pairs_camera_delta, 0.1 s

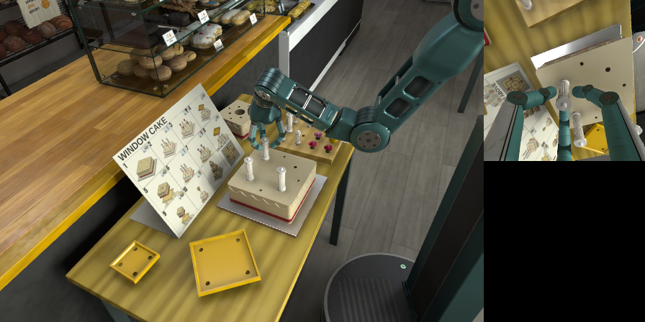R 71 -56 1060, 6 76 65, 19 63 -75, 30, tips 0 -23 152, 20 12 152, -21 12 152. Base. Camera 782, -7 -76 -65

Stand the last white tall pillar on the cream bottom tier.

position x=-3 y=-16 z=-13 rotation rx=+0.0 ry=+0.0 rz=+0.0 grip=+1 thumb thumb_x=+0 thumb_y=+0 thumb_z=+0 index index_x=+0 index_y=+1 index_z=+0 middle middle_x=+0 middle_y=+0 middle_z=+0
